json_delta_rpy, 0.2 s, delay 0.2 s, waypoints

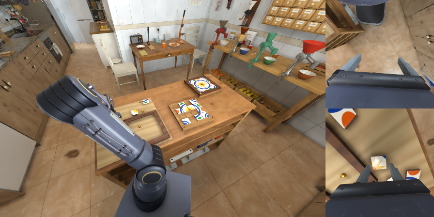R 377 -419 54, 0 0 -100, 100 8 0, 56. L 406 184 323, 0 0 -100, 0 100 0, 110. Base. Head -79 47. Camera -12 -79 666, 13 -67 -73, -98 -20 0

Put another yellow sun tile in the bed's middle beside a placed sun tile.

{"right": {"position": {"x": -2.6, "y": 2.1, "z": -11.4}, "rotation": {"roll": 0.1, "pitch": -0.2, "yaw": -0.1}}, "left": {"position": {"x": -0.2, "y": -0.4, "z": 0.1}}, "base": {"forward": 0.5, "left": 0.7, "turn_left": 0.1}}
